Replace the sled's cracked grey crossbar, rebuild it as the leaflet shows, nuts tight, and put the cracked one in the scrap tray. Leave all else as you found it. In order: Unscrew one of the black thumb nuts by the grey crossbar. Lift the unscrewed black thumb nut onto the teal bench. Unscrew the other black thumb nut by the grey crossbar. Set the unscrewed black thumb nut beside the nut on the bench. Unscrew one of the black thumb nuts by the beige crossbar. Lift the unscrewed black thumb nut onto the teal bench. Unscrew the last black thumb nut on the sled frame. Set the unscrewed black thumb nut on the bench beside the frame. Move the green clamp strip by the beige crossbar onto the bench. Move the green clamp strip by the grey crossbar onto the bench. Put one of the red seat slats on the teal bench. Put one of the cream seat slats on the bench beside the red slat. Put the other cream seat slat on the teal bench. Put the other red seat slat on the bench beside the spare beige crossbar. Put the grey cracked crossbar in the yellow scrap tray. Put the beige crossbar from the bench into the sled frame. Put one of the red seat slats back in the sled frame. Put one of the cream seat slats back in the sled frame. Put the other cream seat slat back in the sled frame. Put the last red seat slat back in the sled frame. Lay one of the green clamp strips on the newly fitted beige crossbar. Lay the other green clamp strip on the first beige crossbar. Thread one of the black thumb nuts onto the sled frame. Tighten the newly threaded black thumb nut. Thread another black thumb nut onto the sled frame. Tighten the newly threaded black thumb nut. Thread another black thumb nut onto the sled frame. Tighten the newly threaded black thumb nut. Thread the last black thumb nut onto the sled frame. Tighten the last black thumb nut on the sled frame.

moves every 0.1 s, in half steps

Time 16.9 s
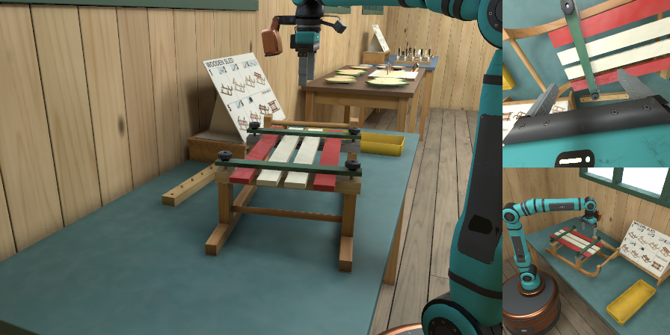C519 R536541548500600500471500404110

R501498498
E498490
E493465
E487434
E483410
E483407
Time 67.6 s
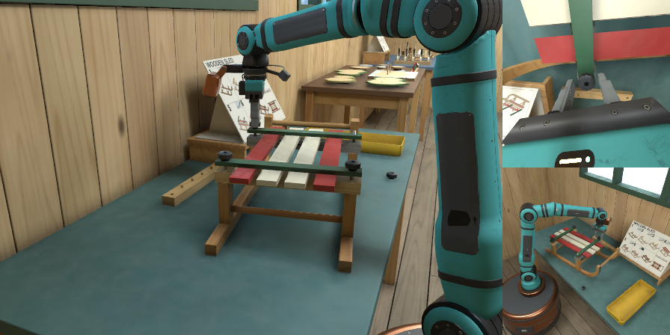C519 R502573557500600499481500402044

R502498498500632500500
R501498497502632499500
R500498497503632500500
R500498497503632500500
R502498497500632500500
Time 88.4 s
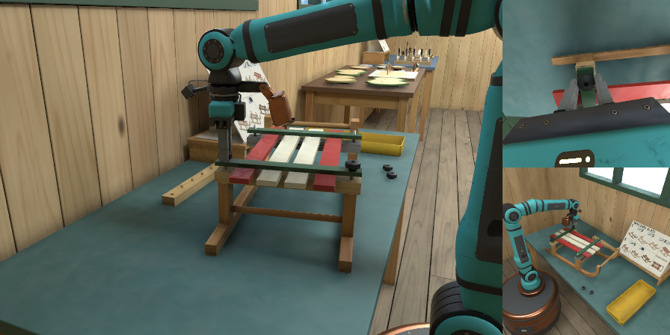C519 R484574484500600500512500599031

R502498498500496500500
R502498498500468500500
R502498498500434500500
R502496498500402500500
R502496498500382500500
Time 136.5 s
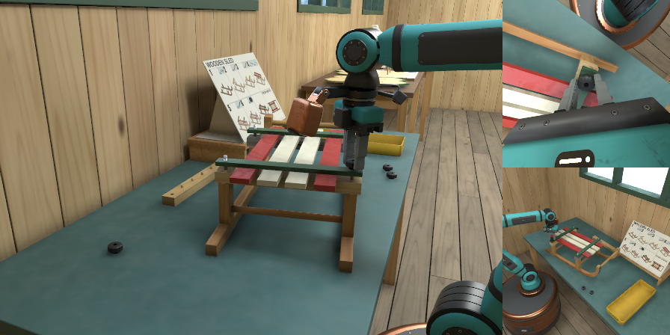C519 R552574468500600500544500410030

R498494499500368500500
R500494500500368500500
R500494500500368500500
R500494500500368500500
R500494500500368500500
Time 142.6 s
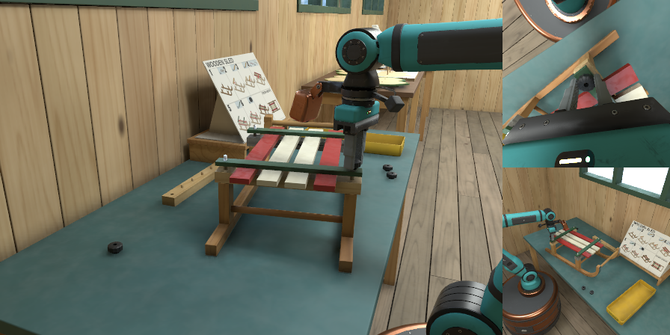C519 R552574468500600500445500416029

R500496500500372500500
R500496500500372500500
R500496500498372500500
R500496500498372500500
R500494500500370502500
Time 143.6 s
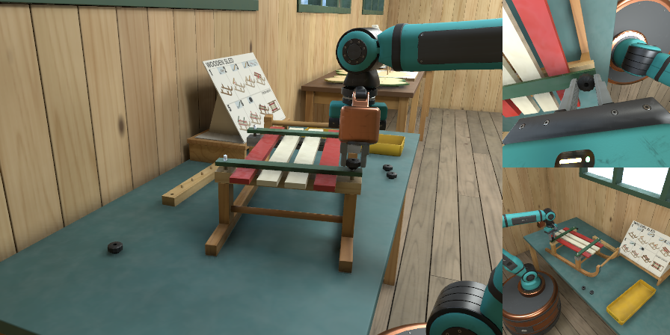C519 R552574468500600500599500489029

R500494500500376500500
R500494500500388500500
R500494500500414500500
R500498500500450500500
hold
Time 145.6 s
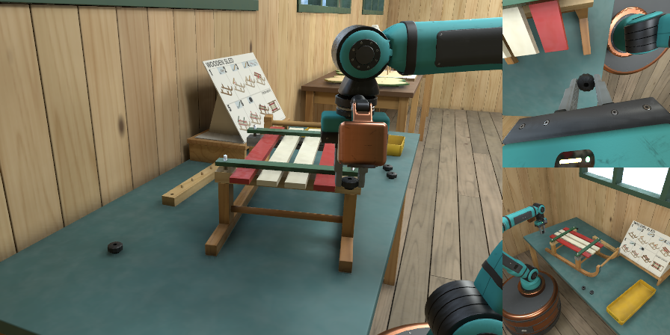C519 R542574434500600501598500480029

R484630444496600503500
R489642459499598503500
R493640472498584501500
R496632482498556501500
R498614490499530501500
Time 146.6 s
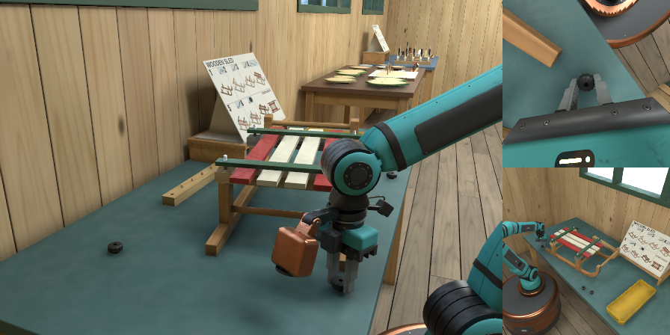C519 R539619424500600500560500420029

hold
hold
R500502500500500500519
hold
hold
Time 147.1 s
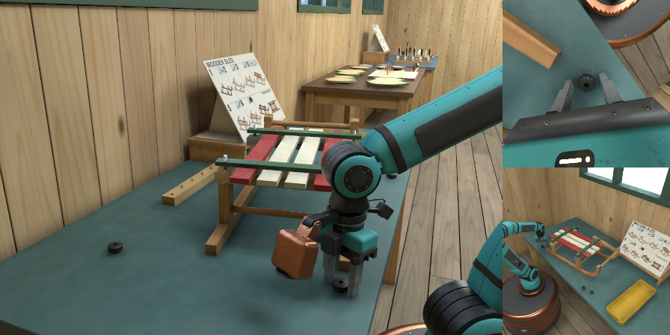C519 R539619424500600500560500420048

hold
R501492498
R501480498
R500460500500502500500
R500434500
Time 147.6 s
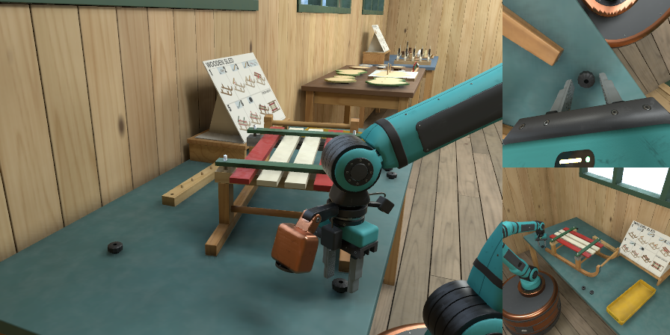C519 R539615424500600500559500419048

R500406503500508500500
R498380506500520500500
R496364512500532500500
R491356521500542500500
R488356532500548500500
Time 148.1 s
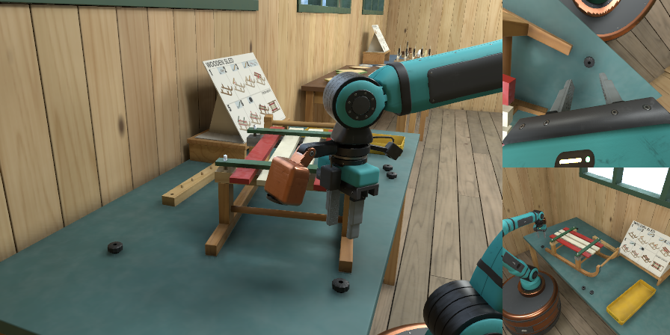C519 R538587427499600500541500409048

R480364550501552498500
R471378568501552498500
R461400593501552498500
R453428612500552498500
R446460628502552498500
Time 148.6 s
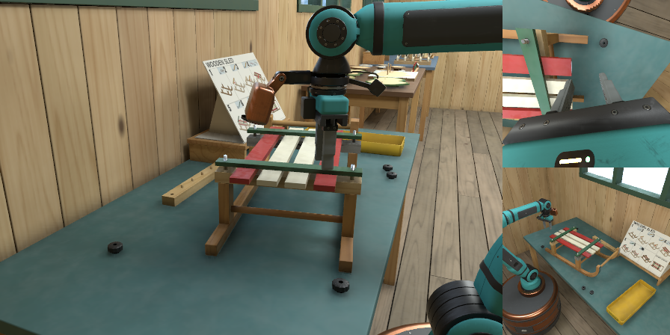C519 R530563446500600499501499400048

R443484633502548500500
R444498634502540500500
R451504624502530500500
R460512602
R471520574504506499500
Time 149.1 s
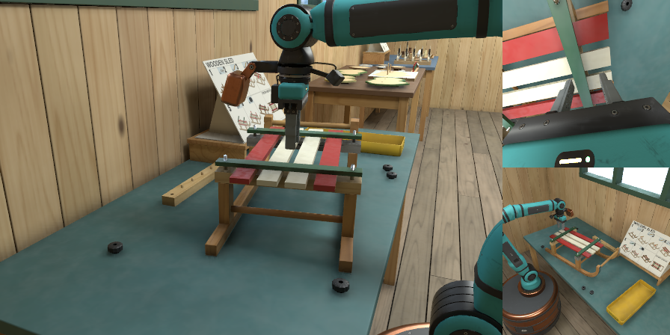C519 R519564472500600498476498403048

R485526541
R494524518
R501516504
hold
hold
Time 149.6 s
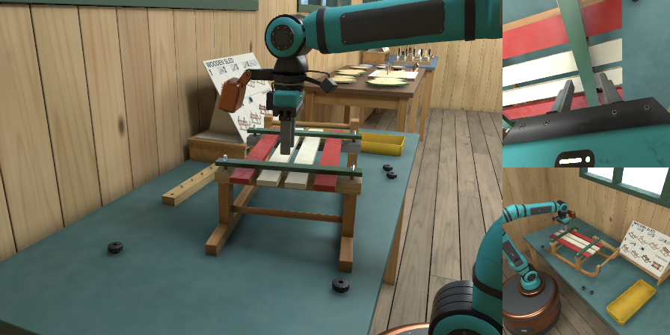C519 R518567476500600500476500403048

hold
R500510500500502500497
R502522501500502500497
R502536501
R502542500
R502538500
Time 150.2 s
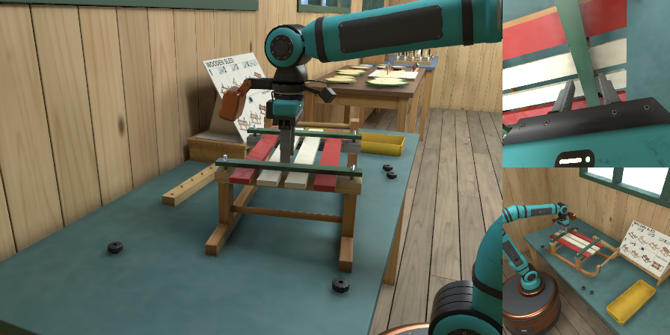C519 R518573476500600500476500403045

R502530500
R502516500
hold
hold
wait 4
R504498499
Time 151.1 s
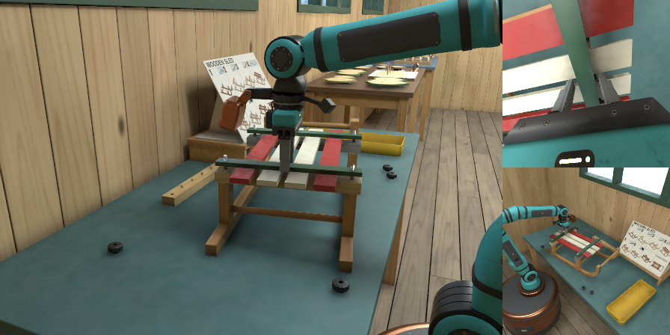C519 R517577476500600500476500403045

hold
hold
hold
R501498498500500500460
R501498498500500500460
R502498500500500500463
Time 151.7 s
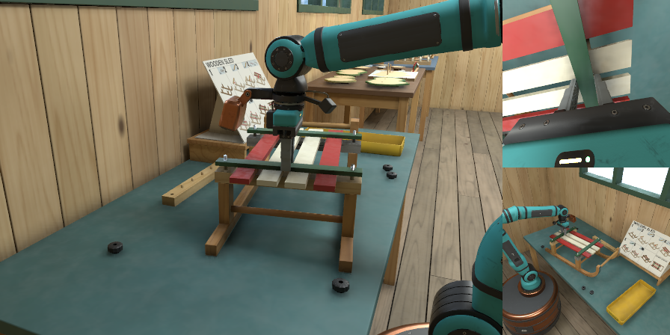C519 R518577476500600500476500403029

hold
hold
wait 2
R502492500
R502482500
R501468498
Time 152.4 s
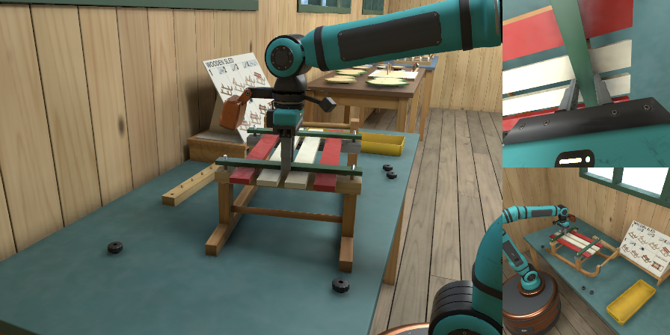C519 R518576476500600500476500403029

R501456498
R502456500
R500464500
R500478500
hold
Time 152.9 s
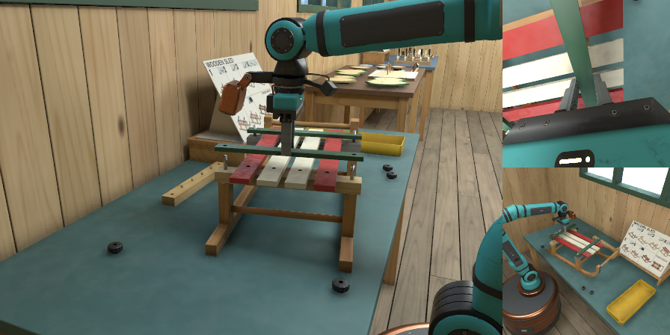C519 R518569476500600500476500403029

hold
hold
R496490491
R484482479
R464480454
R441486430500502500500
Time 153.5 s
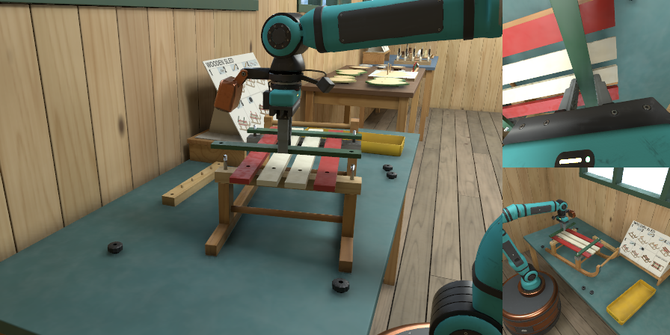C519 R515566472500600500475500403029

R421500409500506500500
R409514395499510502500
R408538390499512502500
R411562394499512502500
R424592408498512501500
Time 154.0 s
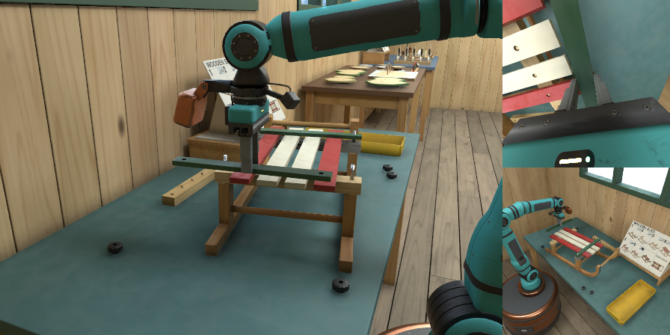C519 R495572450500600501469501405029

R437614424498512501500
R455632444498512501500
R468642461499510503500
R482640475499508503500
R490630487
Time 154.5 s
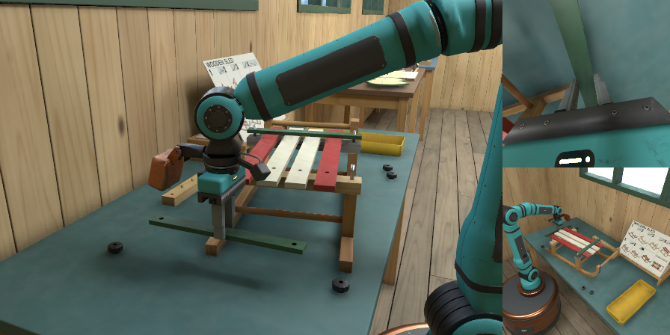C519 R484601438500600500461500408029

R498604494498504501500
R501576497
R502548499
R502532499
R503518501
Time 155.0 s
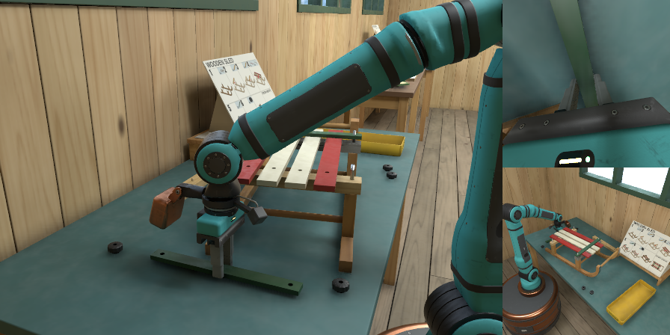C519 R484618437500600500460500409029

hold
hold
R500500500500500500517
hold
hold
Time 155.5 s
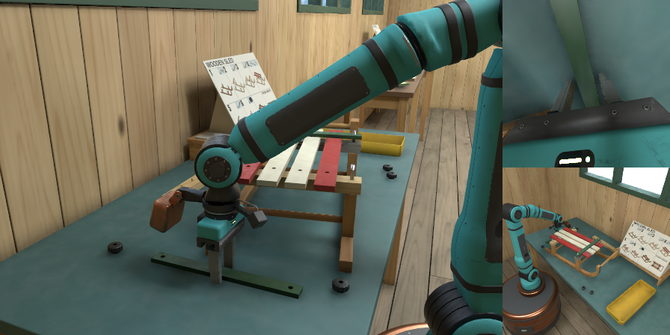C519 R484620437500600500460500409046

hold
R503494501
R503482501
R503464501
R503434501
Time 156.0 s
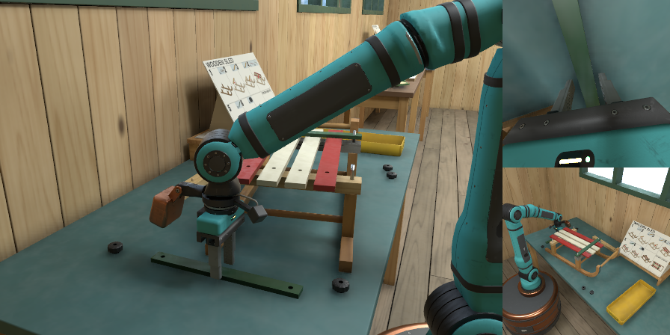C519 R484616437500600500460500409046

R503406503
R508376512500498500500
R512358523
R519352538500496500500
R525356552500494500500
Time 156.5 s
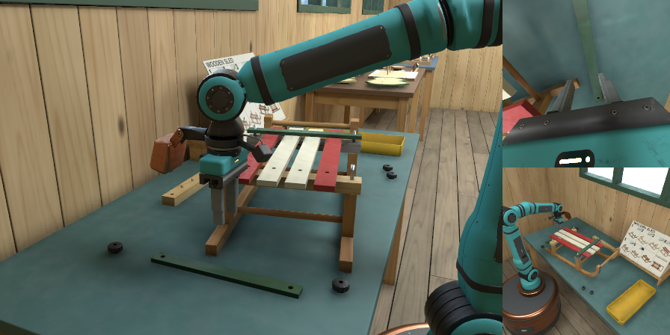C519 R486587442500600499461499408046

R535368572
R544380590502494499500
R552400608502494499500
R558418619502494499500
R561438631500494500500
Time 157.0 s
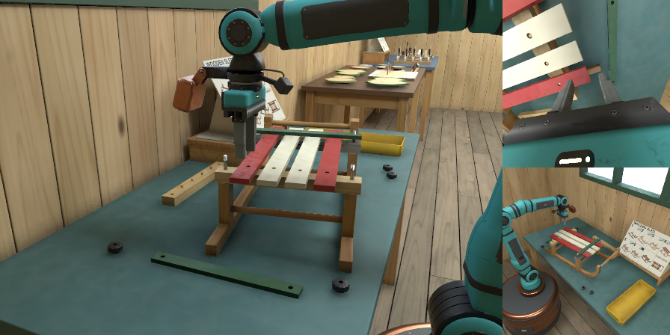C519 R496564464499600499466499406046

R565452636502494499500
R566470642502494499500
R567482644502494499500
R569492646501494497500
R569496644501492497500
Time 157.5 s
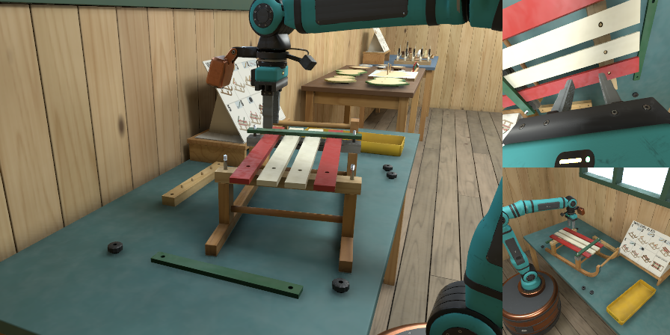C519 R509558493499600499470498405046

R569500644
R569500644504494499500
R568500647504494499500
R569502645504494499500
R569504643502494499500
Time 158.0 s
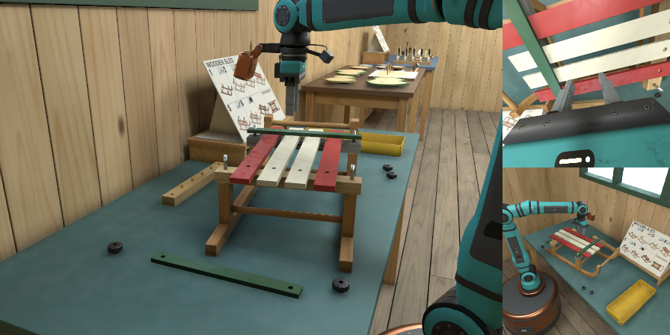C519 R526558528499600499475499403046

R565508636
R554524614
R542540584
R524548548
R512544522
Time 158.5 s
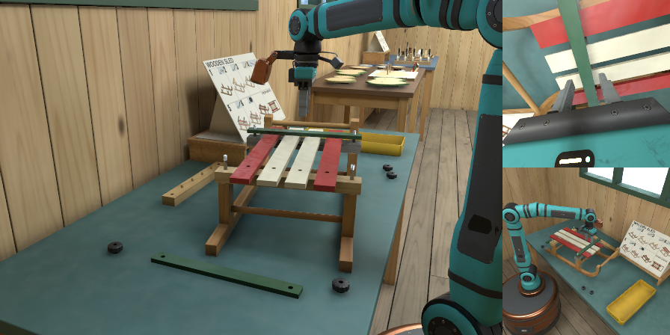C519 R535565549499600499476499403046

R503530505
hold
hold
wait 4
R501496496
hold
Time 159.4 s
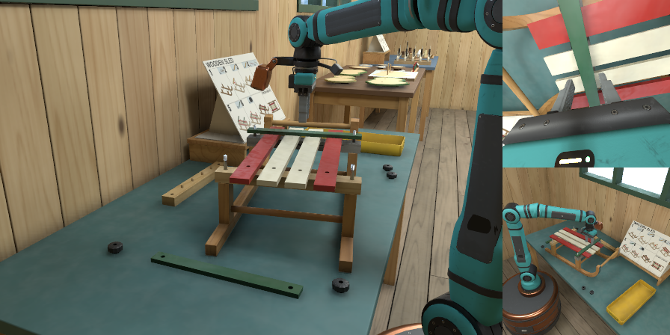C519 R535568549499600500476499403046

hold
hold
R501510498
R501522498
R501536498
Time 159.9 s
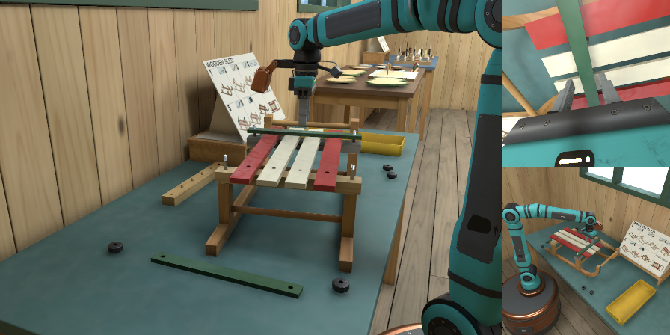C519 R535570549499600500476500403046

R501542498
R501538496
R501528498
R501516496
hold
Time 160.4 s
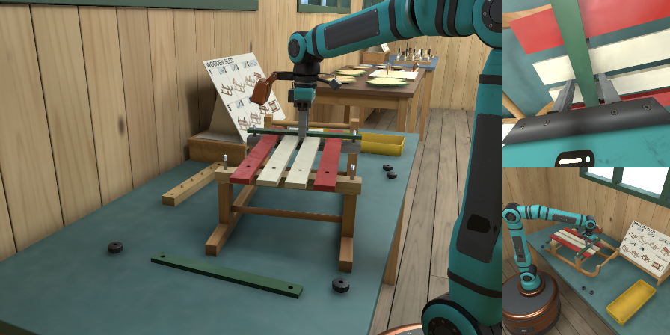C519 R535578549499600500476499403046

hold
hold
R501496498500500500460
R502498500500500500460
R502498500500500500462
hold
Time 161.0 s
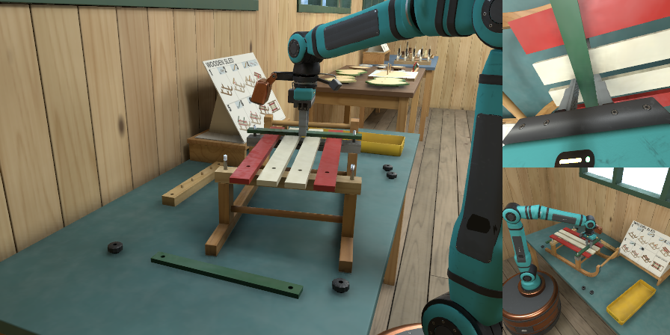C519 R535578549499600500476499403029

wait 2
R501496498
R501490498
R501482498
R501468498
R501456498
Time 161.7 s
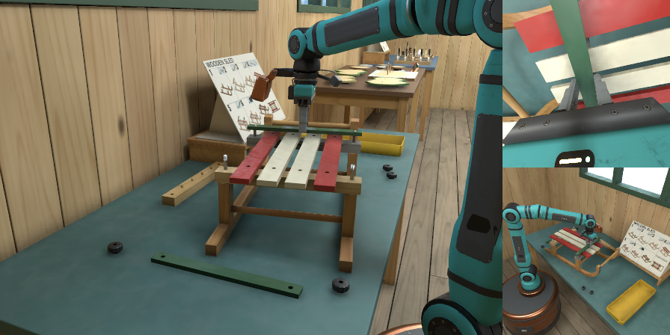C519 R535574549499600500476499403029

R501456498
R501464498
R500478498
hold
hold
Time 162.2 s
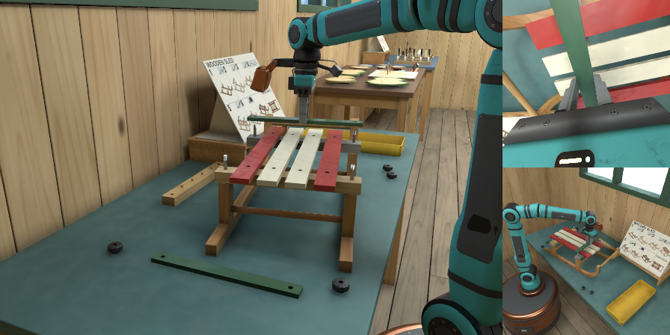C519 R535569549500600499476499403029

R501496498
hold
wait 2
R506490507
R511482520
R524480548
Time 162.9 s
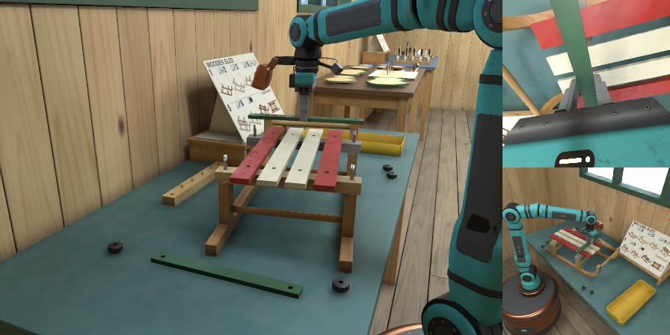C519 R536567551499600499476499403029

R537484573502502500500
R550490601501504498500
R559494621501506498500
R563496630500506500500
R565498634500506500500
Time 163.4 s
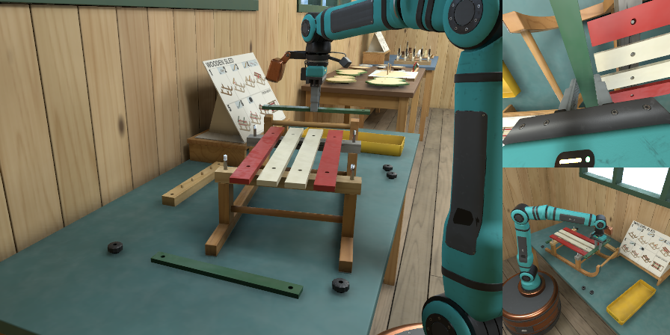C519 R548566576499600499472499404029

R567498633502508499500
R566498633502508499500
R566504633502508499500
R563514631501508497500
R560538623501508497500
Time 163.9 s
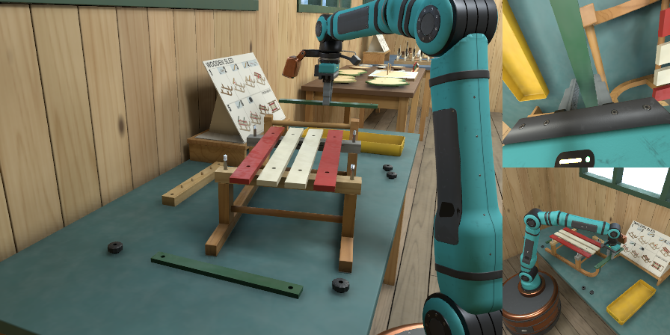C519 R562567607500600499466499406029

R554562612502508499500
R544594591502506499500
R534616566502506499500
R520634540502506499500
R510640520502506499500
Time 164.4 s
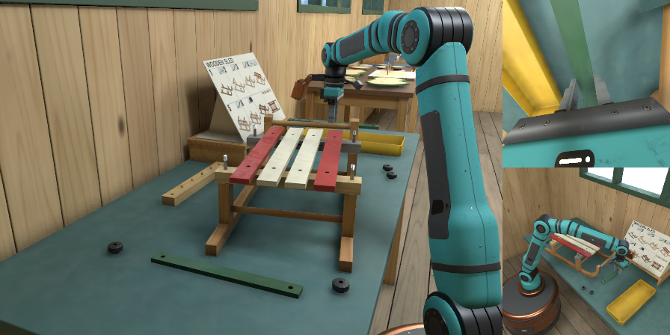C519 R571592624500600499461499408029

R504640505
R499628498
R498602496
R500576496
R501548497
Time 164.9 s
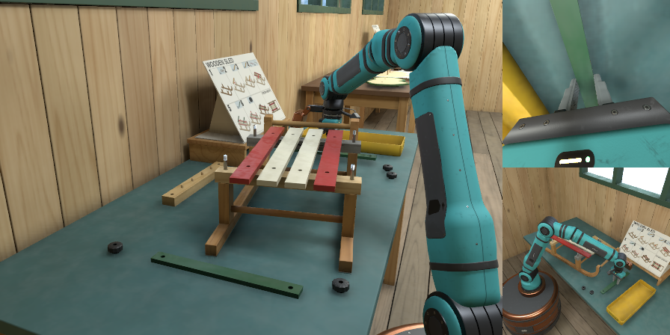C519 R571617624500600500460500408029

R501530497
R501516497
hold
R502502499500502500500
hold
hold
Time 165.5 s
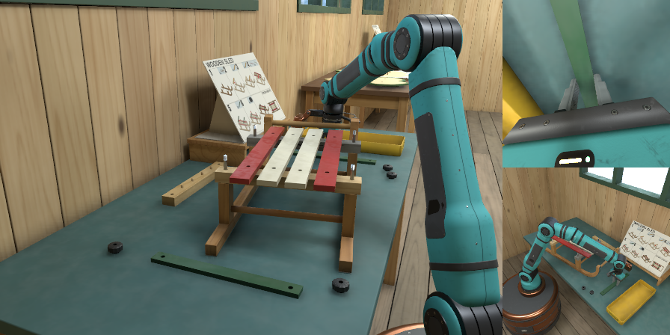C519 R571620624500600500460500408029

R501502497500500500520
hold
hold
hold
R501496497
R501484497
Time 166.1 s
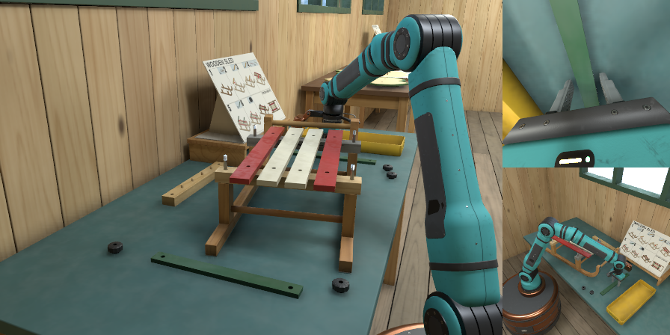C519 R571620624500600500460500408049

R501464497
R502432499500502500500
R502404499500504500500
R501374497500512500500
R499354494500520500500
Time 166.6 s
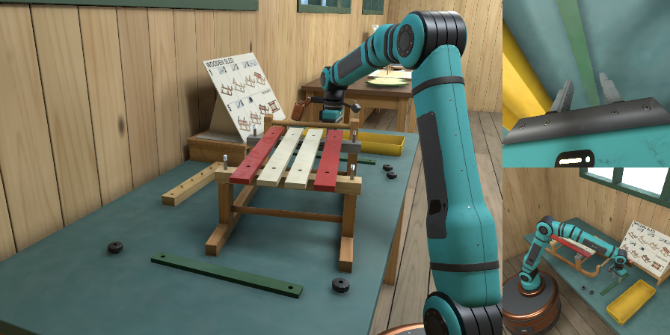C519 R571605624500600500458500409049

R496346482500530500500
R494350467500540500500
R491362436500546500500
R485382409500550500500
R479414379500550500500
